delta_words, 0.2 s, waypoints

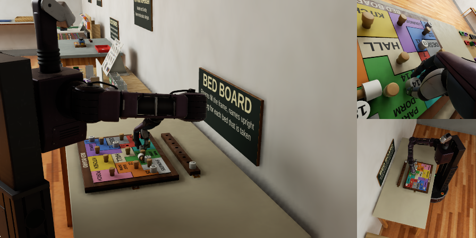R -140 590 1428, 5 100 -4, -79 7 61, 17, tips 12 27 105, 19 57 106, 1 57 105, -8 34 56, -18 33 50. Base. Camera 641, 0 32 95, 100 0 0

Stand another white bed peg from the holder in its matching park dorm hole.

R down 4 close 15t500514496i499493498m501493497r500500501l500500500 B500500500
